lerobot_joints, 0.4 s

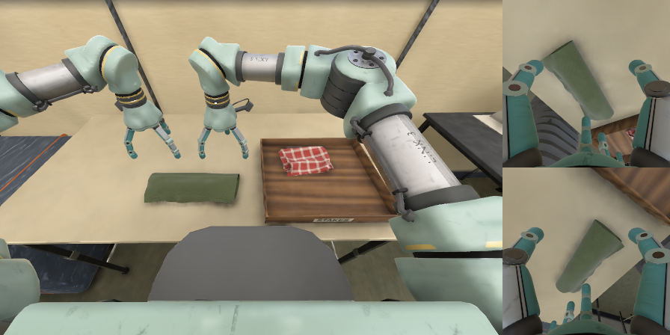R joints 102 -1 -95 75 -111 106 42, 501 82 157, 1 0 -100, -100 0 -1, 136, tips 0 -76 147, 65 38 146, -66 38 147. L joints 103 51 -95 99 -119 115 10, 501 293 159, 0 0 -100, 100 0 0, 136, tips 0 76 147, 66 -38 147, -66 -38 147. Torso joints 277. Base. Head 0 50. Camera 104 -1 528, 64 0 -77, 0 -100 0
{"right_j1.pos": 102.5, "right_j2.pos": -1.2, "right_j3.pos": -95.1, "right_j4.pos": 75.1, "right_j5.pos": -110.9, "right_j6.pos": 106.4, "right_j7.pos": 41.8, "right_grip.pos": 95, "right_thumb_x.pos": 0.0, "right_thumb_y.pos": -76.1, "right_thumb_z.pos": 146.8, "right_index_x.pos": 65.2, "right_index_y.pos": 37.8, "right_index_z.pos": 146.5, "right_middle_x.pos": -65.7, "right_middle_y.pos": 37.9, "right_middle_z.pos": 146.6, "left_j1.pos": 102.7, "left_j2.pos": 50.6, "left_j3.pos": -94.9, "left_j4.pos": 98.9, "left_j5.pos": -119.4, "left_j6.pos": 114.7, "left_j7.pos": 10.3, "left_grip.pos": 96, "left_thumb_x.pos": 0.0, "left_thumb_y.pos": 76.3, "left_thumb_z.pos": 147.0, "left_index_x.pos": 66.1, "left_index_y.pos": -38.4, "left_index_z.pos": 146.6, "left_middle_x.pos": -65.7, "left_middle_y.pos": -38.1, "left_middle_z.pos": 146.5, "t1.pos": 277.1, "forward.pos": 0.0, "left.pos": 0.0, "turn_left.pos": 0.0, "pan.pos": -0.1, "tilt.pos": 49.9}

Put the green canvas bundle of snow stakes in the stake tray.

{"right_j1.pos": 102.5, "right_j2.pos": -1.5, "right_j3.pos": -95.2, "right_j4.pos": 74.8, "right_j5.pos": -110.9, "right_j6.pos": 106.5, "right_j7.pos": 41.8, "right_grip.pos": 95, "right_thumb_x.pos": 0.0, "right_thumb_y.pos": -75.2, "right_thumb_z.pos": 146.8, "right_index_x.pos": 65.5, "right_index_y.pos": 38.0, "right_index_z.pos": 146.4, "right_middle_x.pos": -65.4, "right_middle_y.pos": 37.8, "right_middle_z.pos": 146.2, "left_j1.pos": 102.6, "left_j2.pos": 50.9, "left_j3.pos": -94.9, "left_j4.pos": 98.8, "left_j5.pos": -119.4, "left_j6.pos": 114.6, "left_j7.pos": 10.1, "left_grip.pos": 96, "left_thumb_x.pos": 0.0, "left_thumb_y.pos": 75.3, "left_thumb_z.pos": 146.8, "left_index_x.pos": 65.8, "left_index_y.pos": -38.4, "left_index_z.pos": 146.3, "left_middle_x.pos": -66.0, "left_middle_y.pos": -38.4, "left_middle_z.pos": 146.4, "t1.pos": 277.0, "forward.pos": -0.1, "left.pos": 0.3, "turn_left.pos": 0.0, "pan.pos": -0.1, "tilt.pos": 49.9}
